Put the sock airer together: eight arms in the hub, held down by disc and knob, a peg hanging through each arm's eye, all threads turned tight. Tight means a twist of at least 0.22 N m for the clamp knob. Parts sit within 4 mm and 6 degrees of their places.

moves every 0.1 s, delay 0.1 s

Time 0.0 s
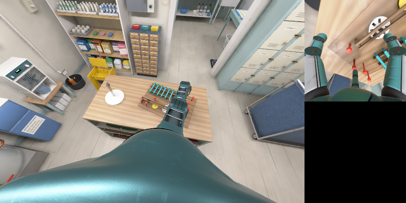C559 R552694346500600500513500599148t500416653i573542653m427542653e529613307 E508558

hold
B499500503
B496500512
B492500525
B488500538
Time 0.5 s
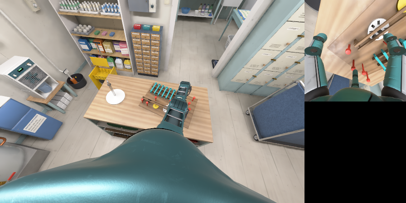C559 R552695346500600500513500599148t500416653i573542653m427542653e529613307 E508558

R498499499 B485499548
B481499558
B479499565
R499500500 B477499571
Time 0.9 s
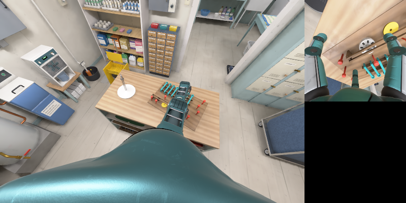C559 R552694346500600500513500599148t500416653i573542653m427542653e529613307 E508558

B475498576
B474498579
B475498579
B475498576
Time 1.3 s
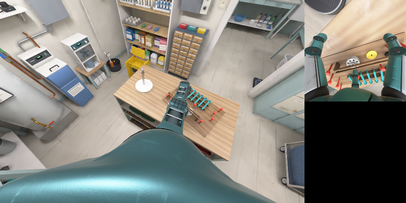C559 R552694346500600500513500599148t500416653i573542653m427542653e529613308 E508558

B476498572
B478498566
B481499558
R501500500 B484499549
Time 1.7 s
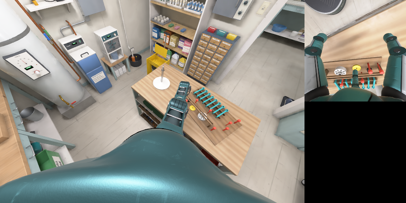C559 R552694347500600500513500599148t500416653i573542653m427542653e529613308 E508558

B487499539
B491499529
R501501500 B495500516
R502501500 B501500504
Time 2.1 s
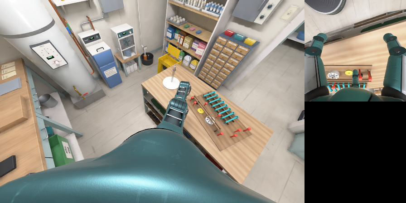C559 R552694346500600500513500599148t500416653i573542653m427542653e530613308 E508558

B512500497
B525499494
B539499494
B549499493
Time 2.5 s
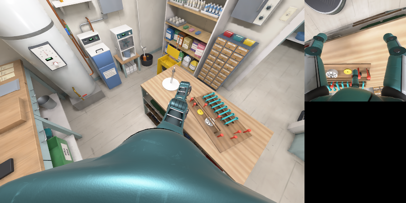C559 R552694347500600501513499599148t500416653i573542653m427542653e529613309 E508558

B557499492
B562499489
B563499489
B559499489
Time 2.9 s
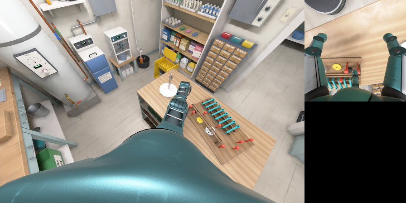C559 R552695346500600500513500599148t500416653i573542653m427542653e528613304 E508558

B554500490
B545500492
B533500493
B519500495
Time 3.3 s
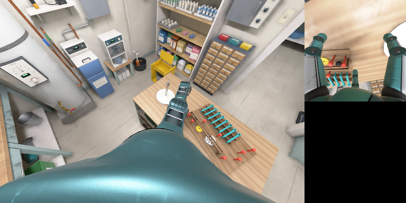C559 R552695345500600500513500599148t500416653i573542653m427542653e529613306 E508558

hold
hold
hold
R500499499
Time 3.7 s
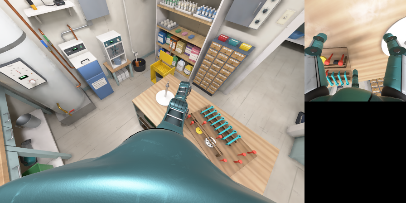C559 R552694346500600500513500599148t500416653i573542653m427542653e529613308 E508558

hold
hold
hold
hold
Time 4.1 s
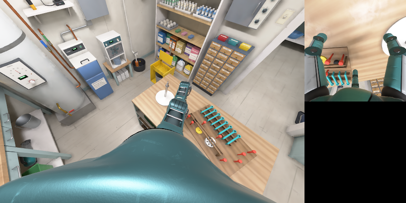C559 R552695346500600500513500599148t500416653i573542653m427542653e529613306 E508558

hold
hold
R502499503501500499500t500504500i496498500m504498500
R506498506503499498500t500510500i492495500m508495500
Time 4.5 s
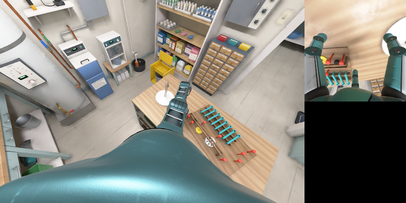C559 R552694347500600501513499599148t500417653i572542653m428542653e529613307 E508558

R518497508507499496500t500512500i490494500m510494500
R531496506510499493500t500510500i491495500m509495500
R546496495511500490500t500507500i491495500m509495500
R555498483510501488500t500505500i491495500m509495500
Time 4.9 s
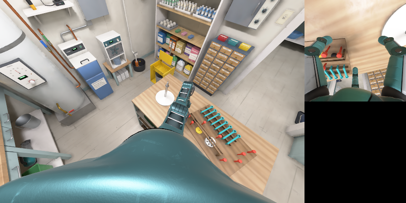C559 R562693349508599511511488599125t500429653i561535653m439535653e530617304 E508558

R557500471507502487500t500505500i491495500m509495500
R553500464504503487500t500506500i491495500m509495500
R548500457502504488500t500507500i492495500m508495500
R543499452501504489500t500508500i496498500m504498500
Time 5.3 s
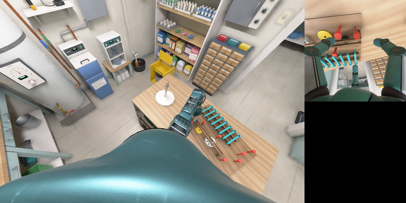C559 R588692334527594520512476596101t500438653i549528653m451528653e534629287 E508558

R538499448499505489500t500508500i497498500m503498500
R534500445498505489500t500499500i496498500m504498500
R529500443497505490500t500508500i483490498m517490498
R525499441496506491500t500501500i499500500m501500500
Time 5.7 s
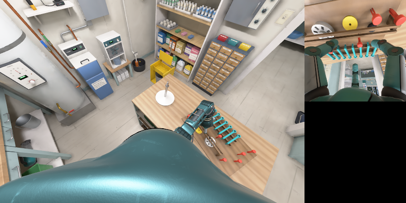C559 R604692311542589516514476596087t500443653i543525653m457525653e533636274 E508558

R520499440495506491500t500504500
R516500438494506491500t500501499i507504500m493504500
R511501437493506492500t500501500i504502500m496502500
R507504438493506493500
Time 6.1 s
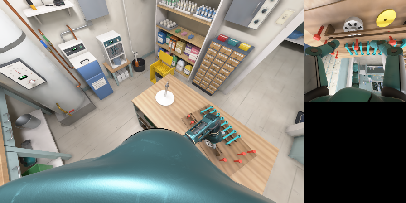C559 R612692284554584505520482596088t500447652i545526652m455526653e529642262 E508558

R502510450494505495500
R500516464495504496500
R502517484497503498500
R504515499
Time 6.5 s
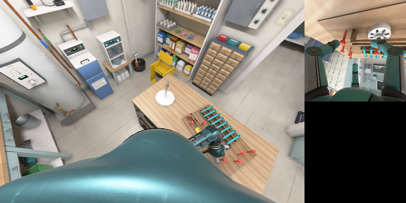C559 R613697268558581496525487596089t500447653i546526653m454526653e525644257 E508558

R504510505
R502506504
R501503502
hold
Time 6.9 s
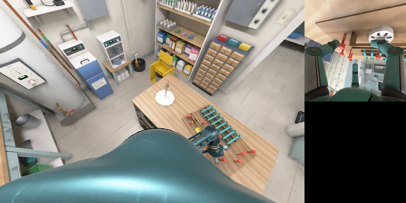C559 R614700269558581496525487596089t500447653i546526653m454526653e527644258 E508558

hold
hold
hold
R501503502
R501506504
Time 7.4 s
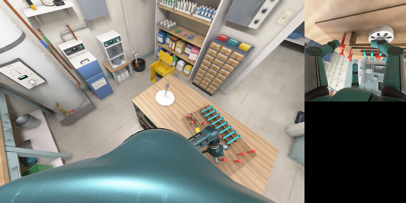C559 R614700269558581496525487596089t500447653i546526653m454526653e527643258 E508558

R502510506
R503513506
R505513507
R506513507
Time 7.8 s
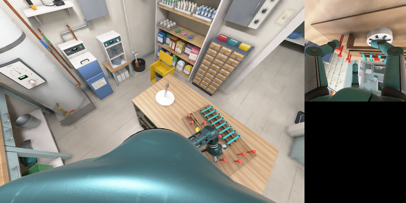C559 R615704271558581496525487596089t500447653i546526653m454526653e529642259 E508558

R506513507
R505513505
R503510504
R501507502
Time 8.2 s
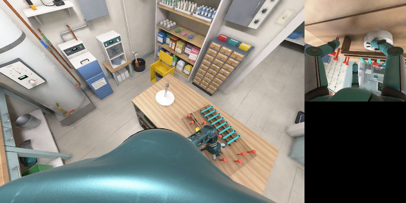C559 R618711274558581496525487596089t500447653i546526653m454526653e534639263 E508558

hold
Ri502501500
R498502497i503502500
R495502494
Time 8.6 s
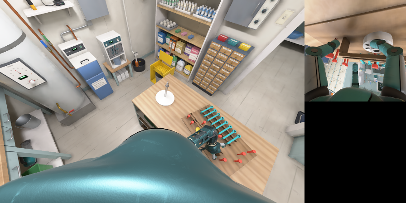C559 R618712274558581496525487596088t500447653i544526652m454526653e535639263 E508558

R491502489
R488502486i504502500
R487503484
R488503484
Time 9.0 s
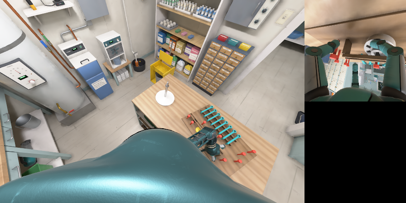C559 R615711271559581497525486596089t500447653i545526652m454526653e530642259 E508558

R487503484i504502501
R486504483
R485504482
R484504482
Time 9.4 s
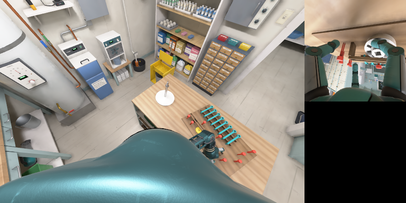C559 R611711265559581497525485596090t500447653i546527652m454526653e524645255 E508558

R485504483
R487504484
R489504486
R492503490
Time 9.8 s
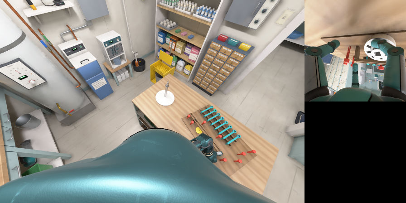C559 R607711261559581497525485596089t500447653i546527653m454526653e520646252 E508558

R497496495
R497490497i499499500
R495485495
R493482492i498499500
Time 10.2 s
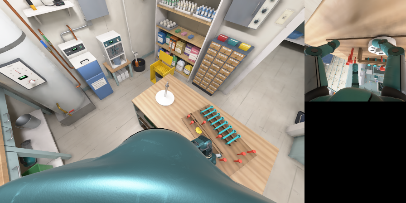C559 R604710258558581496525487596091t500447653i549528653m454526653e516647251 E508558

R494485493
R496490495
R498495498
hold
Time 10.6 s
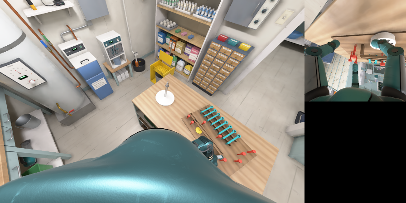C559 R602704255558581496525487596090t500447653i547527653m454526653e513648249 E508558

hold
hold
hold
R499497499t500502500i498499500m502499500
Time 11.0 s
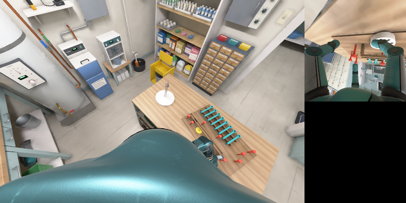C559 R602703255558581496525487596090t500447653i547527653m454526653e512648249 E508558

R498494497t500508500i493496500m507496500
R496489495t500512500i490494500m510494500
R495484495500500499500t500512500i490494500m510494500
R495479506500502497500t500506500i495497500m504497500
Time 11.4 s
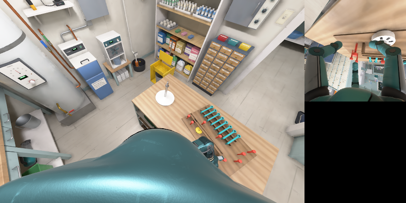C559 R601699253559581496525487596070t500458653i539522653m463522653e510648248 E508558

R497477521499504495500t500504500i495497500m504498500
R502485541498507491500t500504499i495497499m505497499
R505497554498509489500t500509497i490494497m511494497
R507511548499508491500t500500499i499499500m501500500
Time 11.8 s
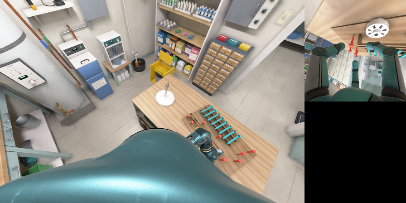C559 R601693268567573488532485593056t500464652i532518652m469518652e514647254 E508558

R508520533499505494500
R509520515500502497500
R509514504t500498501
R507509499
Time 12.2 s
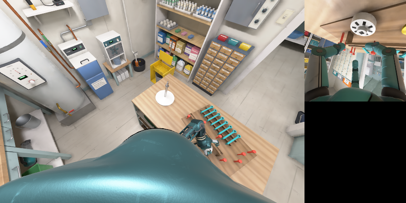C559 R604699277571569484536484592059t500462652i533519653m467519653e520645260 E508558

R505505499
hold
hold
hold
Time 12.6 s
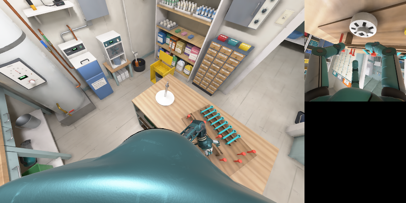C559 R606701277571569485536484592060t500461652i533519653m467519653e522644261 E508558

hold
hold
R502503500
R505507501
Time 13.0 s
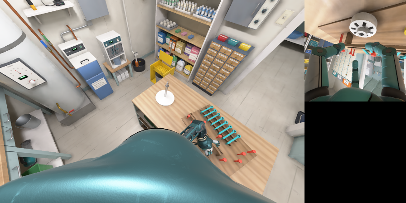C559 R606702277571569485536484592060t500461652i533519653m467519653e522644261 E508558

R508510501
R510512500
R511514500
R511514500
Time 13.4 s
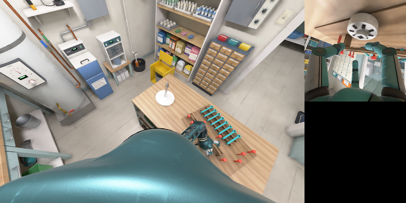C559 R610707277571569485536484592060t500461652i533519653m467519653e527642264 E508558

R509512498
R506510496
R499506492
R492502488
